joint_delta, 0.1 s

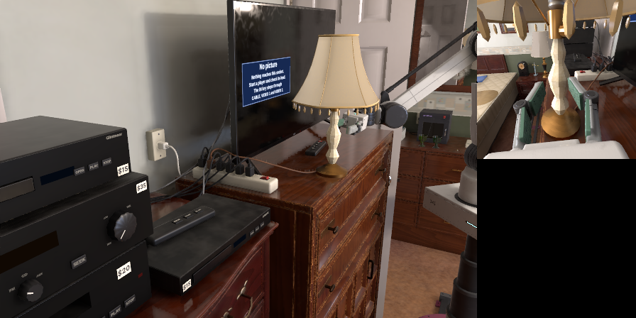R joints 13 10 128 89 55 -97, 704 55 1381, 74 67 -1, 67 -73 12, 40. Torso joints 419. Base. Camera 1332 1247 1693, -21 -93 -30, -97 23 -2

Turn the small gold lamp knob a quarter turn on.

R526559513588612418497
